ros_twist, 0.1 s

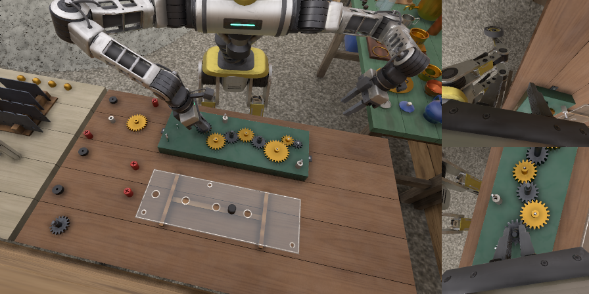R 349 -110 934, -13 41 -90, 96 29 0, 15. L 259 373 950, -4 -37 -93, 100 -9 0, 48. Base. Camera 809 -50 1559, -51 0 -86, -4 100 2

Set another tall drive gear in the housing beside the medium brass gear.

right_twist: {linear: {x: 0.001, y: 0.001, z: -0.040}, angular: {x: -0.08, y: 0.04, z: 0.01}}
right_gripper: {position: 0.000}
left_twist: {linear: {x: 0.000, y: 0.000, z: 0.000}, angular: {x: 0.00, y: 0.00, z: 0.00}}
left_gripper: {position: 0.048}
cmd_vel: {linear: {x: 0.000, y: 0.000}, angular: {z: 0.00}}
